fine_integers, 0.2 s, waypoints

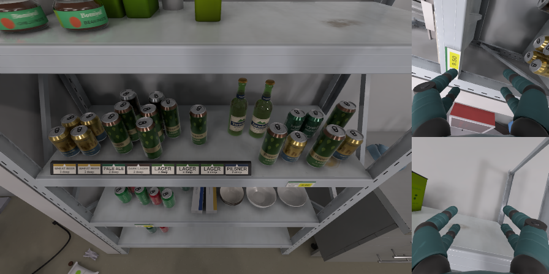R 420 -401 540, 94 4 34, -4 -97 22, 76, tips 19 -46 131, 19 46 131, -19 46 131, -19 -46 131. L 415 523 332, 95 30 4, 13 -27 -95, 76, tips 19 46 131, 19 -46 131, -19 -46 131, -19 46 131. Base. Head 0 45. Camera 133 0 557, 71 0 -71, 0 -100 0
41983,-40086,54001,16988,2451,24391,7629,1855,-4617,13093,1857,4632,13130,-1857,4634,13129,-1857,-4629,13129,41473,52299,33209,-14767,7725,-12246,7600,1858,4617,13106,1857,-4604,13111,-1857,-4615,13109,-1857,4607,13112,0,0,0,-6,7865

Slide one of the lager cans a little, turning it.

41903,-44084,46259,20767,1279,21832,7640,1855,-4612,13067,1857,4652,13110,-1857,4652,13110,-1857,-4648,13110,41627,49213,28208,-19950,6623,-14930,7564,1858,4567,13082,1857,-4621,13110,-1857,-4622,13110,-1857,4623,13111,-3,-13,2,6,7861
